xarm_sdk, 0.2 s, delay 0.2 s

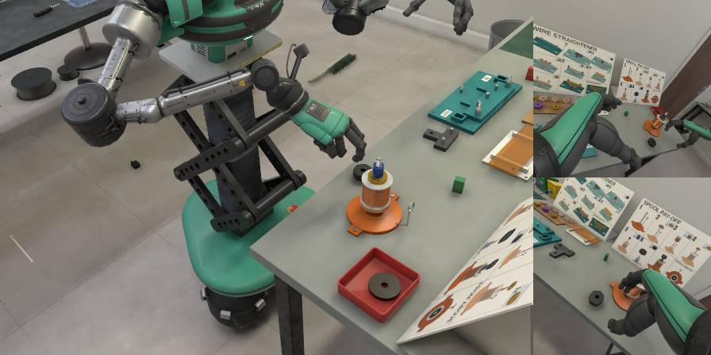R 489 -139 103, 6 25 -97, 97 22 12, 60, tips 15 9 124, 24 84 125, 6 85 126, -10 40 66, -21 39 59. L 465 203 246, 6 -87 -49, -100 -5 -4, 96, tips 15 12 123, 21 -106 124, 4 -106 125, -13 -107 122, -28 -104 102. Camera 995 -793 779, -55 49 -67, 71 70 -7
right.set_servo_cartesian([488.6, -139.2, 103.0, 172.9, -13.0, 104.4])
right.set_gripper_position(534)
right.move_thumb(15.4, 9.2, 124.3)
right.move_index(24.0, 84.3, 125.5)
right.move_middle(6.3, 84.7, 125.7)
right.move_ring(-10.0, 40.1, 66.0)
right.move_little(-21.3, 38.9, 59.4)
left.set_servo_cartesian([465.0, 203.2, 245.5, -175.1, -60.7, -91.4])
left.set_gripper_position(850)
left.move_thumb(15.0, 12.0, 123.1)
left.move_index(21.1, -105.6, 124.2)
left.move_middle(4.0, -106.2, 125.3)
left.move_ring(-12.6, -106.9, 121.5)
left.move_little(-28.1, -104.4, 102.2)

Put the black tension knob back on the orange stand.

right.set_servo_cartesian([499.9, -110.6, 81.9, 175.8, -5.6, 119.4])
right.set_gripper_position(536)
right.move_thumb(15.3, 9.5, 124.3)
right.move_index(24.0, 84.1, 125.5)
right.move_middle(6.4, 85.1, 125.6)
right.move_ring(-10.1, 40.2, 65.9)
right.move_little(-21.0, 38.9, 59.4)
left.set_servo_cartesian([465.4, 203.2, 245.4, -175.1, -60.7, -91.4])
